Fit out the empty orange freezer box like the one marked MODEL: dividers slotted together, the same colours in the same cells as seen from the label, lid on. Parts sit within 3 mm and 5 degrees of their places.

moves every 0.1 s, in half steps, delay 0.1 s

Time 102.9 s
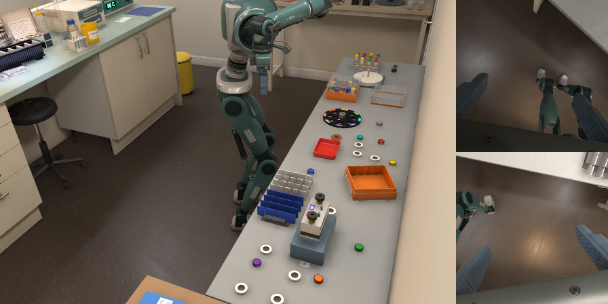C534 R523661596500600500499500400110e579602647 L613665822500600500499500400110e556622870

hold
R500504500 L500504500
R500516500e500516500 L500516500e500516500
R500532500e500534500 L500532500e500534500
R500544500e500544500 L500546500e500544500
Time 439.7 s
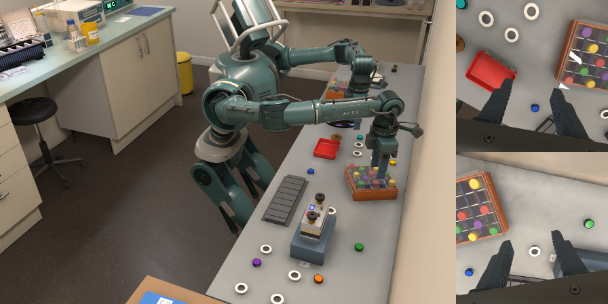C534 R600686497500600500498500400051e526638502 L602686567500600500498500400050e608648641

hold
hold
hold
hold
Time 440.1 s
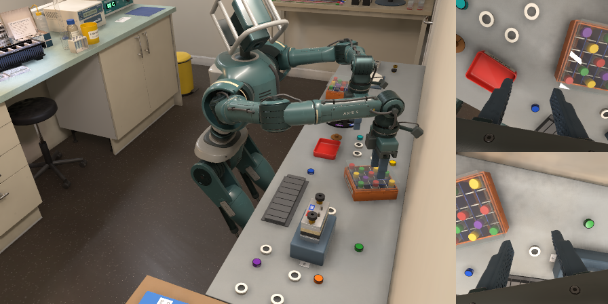C534 R600686497500600500498500400051e526638502 L602687568500600500498500400050e608648641

hold
hold
hold
hold
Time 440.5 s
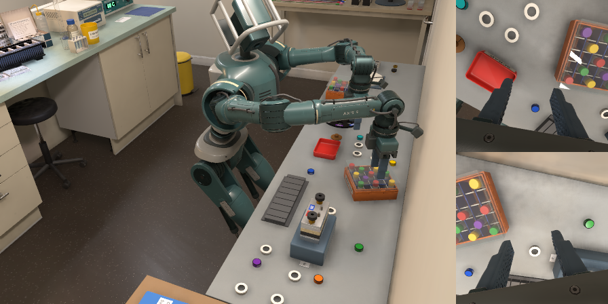C534 R600687497500600500498500400051e526638502 L602687568500600500498500400050e608648641

done
